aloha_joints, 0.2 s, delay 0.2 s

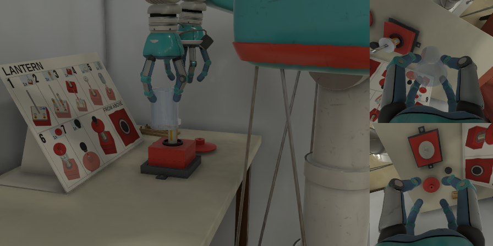R joints 58 28 -57 101 63 -99 112, 424 -81 220, 6 4 -100, 79 -61 2, 56, tips 0 -34 123, 35 0 124, 0 35 123, -35 0 123. L joints 83 39 -92 118 -100 71 -84, 338 100 208, 0 0 -100, -100 0 0, 53, tips 0 32 123, 34 0 123, 0 -34 123, -33 0 123. Torso joints 591. Base. Camera -231 739 357, 61 -76 -24, -78 -63 0
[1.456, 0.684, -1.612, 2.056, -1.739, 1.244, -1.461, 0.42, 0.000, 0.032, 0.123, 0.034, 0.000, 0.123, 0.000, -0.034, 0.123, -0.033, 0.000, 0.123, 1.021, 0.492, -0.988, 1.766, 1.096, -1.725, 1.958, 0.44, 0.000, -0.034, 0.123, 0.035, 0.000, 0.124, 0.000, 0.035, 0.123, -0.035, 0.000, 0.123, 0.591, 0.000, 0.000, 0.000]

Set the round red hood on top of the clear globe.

[1.560, 0.523, -1.508, 1.815, -1.580, 1.331, -1.371, 0.31, 0.000, 0.022, 0.120, 0.019, 0.000, 0.119, 0.000, -0.021, 0.119, -0.020, 0.000, 0.118, 0.869, 0.567, -0.985, 1.682, 1.011, -1.637, 2.163, 0.44, 0.000, -0.035, 0.123, 0.035, 0.000, 0.124, 0.000, 0.035, 0.123, -0.035, 0.000, 0.123, 0.590, 0.000, 0.000, 0.000]
